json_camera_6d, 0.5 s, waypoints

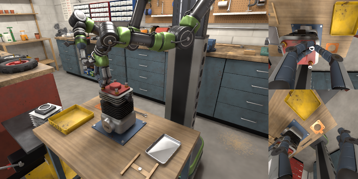R -273 -141 859, 4 90 44, -28 -41 87, 126, tips 0 -75 146, 12 74 147, -12 74 147. L -152 -29 740, 1 92 39, -74 -26 62, 0, tips 0 10 144, 12 -6 145, -12 -9 146. Base. Camera 549, -4 -90 -44
{"right": {"position": [-0.273, -0.141, 0.859], "rotation": [-0.958, 0.156, -0.241, -0.284, -0.410, 0.866], "gripper": 0.126, "thumb": [0.000, -0.075, 0.146], "index": [0.012, 0.074, 0.147], "middle": [-0.012, 0.074, 0.147]}, "left": {"position": [-0.152, -0.029, 0.740], "rotation": [-0.667, 0.296, -0.684, -0.745, -0.259, 0.615], "gripper": 0.000, "thumb": [0.000, 0.010, 0.144], "index": [0.012, -0.006, 0.145], "middle": [-0.012, -0.009, 0.146]}, "base": [0.000, 0.000, 0.000]}

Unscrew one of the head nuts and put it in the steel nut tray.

{"right": {"position": [-0.273, -0.141, 0.859], "rotation": [-0.958, 0.154, -0.241, -0.284, -0.410, 0.867], "gripper": 0.126, "thumb": [0.000, -0.075, 0.146], "index": [0.012, 0.074, 0.147], "middle": [-0.012, 0.074, 0.147]}, "left": {"position": [-0.153, -0.030, 0.738], "rotation": [0.138, 0.431, -0.892, -0.990, 0.092, -0.109], "gripper": 0.000, "thumb": [0.000, -0.002, 0.139], "index": [0.012, 0.002, 0.142], "middle": [-0.012, -0.001, 0.142]}, "base": [0.000, 0.000, 0.001]}
